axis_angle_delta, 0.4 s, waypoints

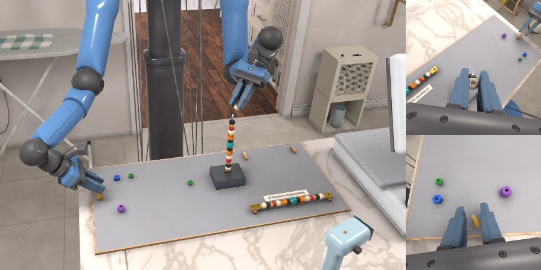R 513 -317 68, -6 70 -71, 100 8 0, 24. L 496 110 295, 43 -56 -71, -79 -61 0, 17. Base. Camera 1511 -282 921, -79 23 -57, 25 97 3

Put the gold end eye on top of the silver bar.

right position: 0.0 0.0 -2.0; rotation: -0.79 0.58 -0.21 0.1
left position: 1.0 -1.4 -0.7; gripper: 1.2
base: 0.0 0.0 0.0
